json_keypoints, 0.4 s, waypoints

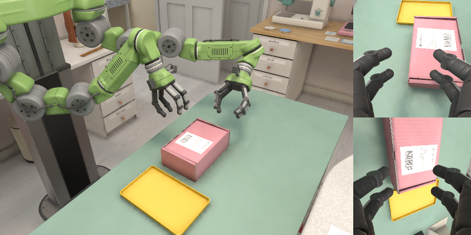R 550 125 987, 47 1 -88, 88 0 47, 61, tips 19 -39 146, 18 38 147, -18 38 147, -18 -39 147. L 692 251 970, 8 -79 -61, -100 -6 -5, 59, tips 18 38 146, 18 -37 146, -18 -37 147, -18 37 147. Base. Camera 1064 -513 1517, -51 65 -57, 80 60 -3
{"right": {"points": [493.5, 124.0, 1092.9, 514.0, 125.3, 967.9, 585.6, 125.4, 1005.9], "thumb": [18.7, -39.0, 146.2], "index": [18.4, 38.0, 147.0], "middle": [-18.4, 37.8, 146.6], "ring": [-18.4, -39.0, 146.6]}, "left": {"points": [682.4, 345.5, 1043.5, 652.3, 248.9, 967.8, 731.3, 253.6, 971.8], "thumb": [18.2, 37.9, 146.4], "index": [18.4, -37.4, 146.4], "middle": [-18.4, -37.1, 146.7], "ring": [-18.4, 37.0, 146.9]}, "base": [0.0, 0.0, 0.000]}

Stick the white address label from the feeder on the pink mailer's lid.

{"right": {"points": [482.2, 126.0, 1099.4, 507.1, 126.1, 975.3, 576.7, 126.2, 1015.3], "thumb": [18.7, -38.6, 146.1], "index": [18.4, 38.4, 147.0], "middle": [-18.4, 38.4, 146.6], "ring": [-18.4, -38.5, 146.2]}, "left": {"points": [683.7, 345.9, 1042.3, 653.4, 249.2, 966.5, 733.1, 254.1, 970.6], "thumb": [18.2, 38.2, 146.4], "index": [18.4, -37.7, 146.3], "middle": [-18.4, -37.8, 146.7], "ring": [-18.4, 37.7, 146.9]}, "base": [0.3, 0.0, 0.000]}
